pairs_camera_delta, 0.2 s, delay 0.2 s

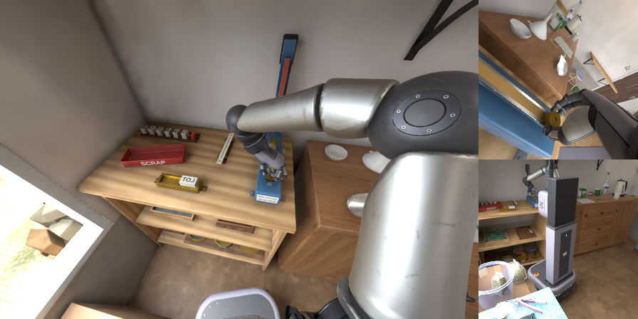R 97 46 491, 0 70 72, 92 27 -27, 23, tips 12 22 104, 20 57 105, 5 58 105, -9 34 55. Base. Head -7 46. Camera 1282, 0 -70 -72

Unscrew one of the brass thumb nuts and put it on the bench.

position x=+0 y=+1 z=-1 rotation rx=-0.1 ry=-31.7 rz=-32.5 grip=-18 thumb thumb_x=+3 thumb_y=+29 thumb_z=-12 index index_x=-2 index_y=-14 index_z=-5 middle middle_x=+0 middle_y=-15 middle_z=-6 ring ring_x=+0 ring_y=+0 ring_z=-4 | base forward=+0 left=+0 turn_left=+0.0
